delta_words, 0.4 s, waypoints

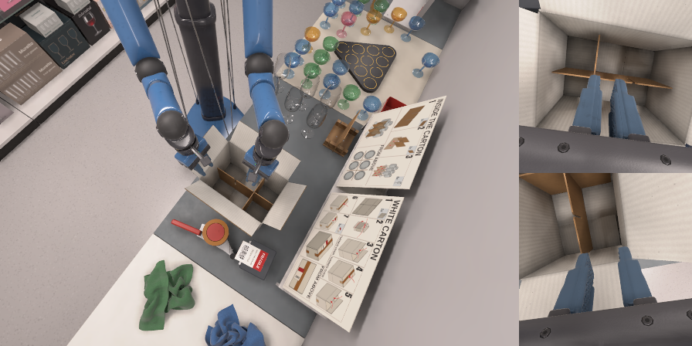R -125 788 282, 26 95 -17, -55 0 -83, 30. L 36 776 240, -20 95 -26, -82 -1 58, 14. Base. Camera 1105, 7 94 32, 100 -7 0

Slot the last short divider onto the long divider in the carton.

R right 1 tipaway 0 L right 128 up 32 away 52 tipnear 7 cw 3 tipleft 6 open 8 B500500500
